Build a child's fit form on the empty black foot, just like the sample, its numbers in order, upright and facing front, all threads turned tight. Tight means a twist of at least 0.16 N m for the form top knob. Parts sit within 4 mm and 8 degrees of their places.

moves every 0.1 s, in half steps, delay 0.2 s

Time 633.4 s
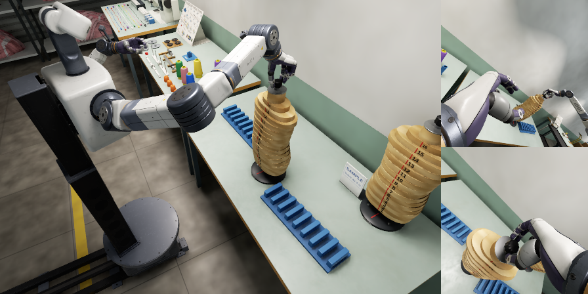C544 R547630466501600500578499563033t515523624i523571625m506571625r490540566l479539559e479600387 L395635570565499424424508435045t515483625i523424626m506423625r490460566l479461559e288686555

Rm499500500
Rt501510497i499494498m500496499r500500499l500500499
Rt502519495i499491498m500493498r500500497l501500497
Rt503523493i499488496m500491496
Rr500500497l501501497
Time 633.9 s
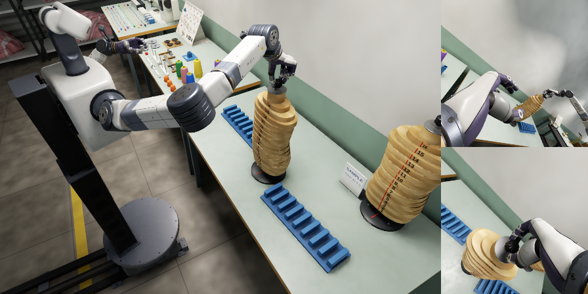C544 R547630466501600500578500563027t515525624i524567626m506568625r490540565l479539558e479599387 L395635570565499424424508435045t515483625i523424626m506423625r490460566l479461559e288686555

R500500500500508500500m499491497r500500497
R500502500500532500500t502522494r500500497l500500498
R500502500500550500500r500500497l500500498
R500502500500550500500
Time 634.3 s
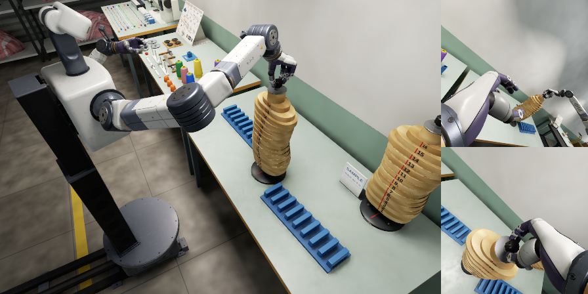C544 R547630466500600500584499554026t514526624i525566625m506568625r490540561l479540555e479598387 L395635569565499424424508435045t515483625i523424626m506423625r490460566l479461559e288686555

R503502500500538500500t506521494r500501497l500501498
R503502500500520500500t509521494m500490496l500501498e501494509
hold
Rt513521494r499501499l500501499
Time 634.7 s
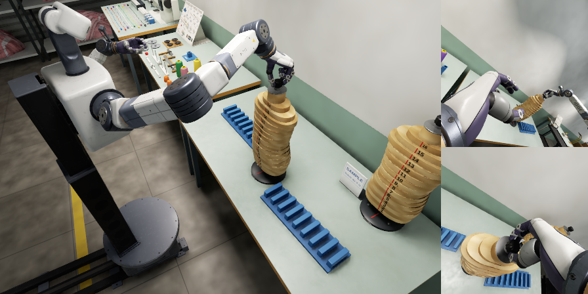C544 R547631466501600500595499530024t508527623i525565625m506568625r490541558l479540552e478594390 L395635570565499424424508435045t515483625i523424626m506423625r490460566l479461559e288686555

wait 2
Rt509514497i498493499m500493498
Rt502503500i499498500m500498500
Rt499499500i500502500m500501500
Rt500497500i500504500m500504500
Rt501495500i500506500m500506500r500499501l500499501
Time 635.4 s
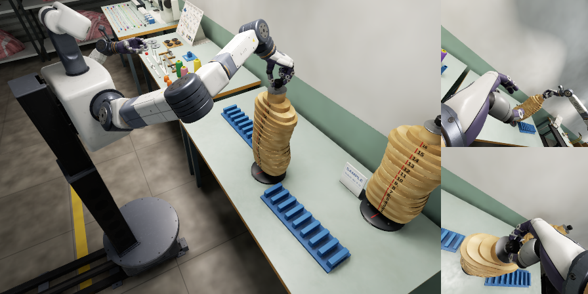C544 R547630466501600500595499530027t508525624i525566625m506569625r490542557l478541551e478595390 L395635570565499424424508435045t515483625i523424626m506423625r490460566l479461559e288686555

Rt504495500i499506500r500500502l501498503
Rt505497500m500501500r500499506l501497503
Rl501499505
Rt503500500i499500500
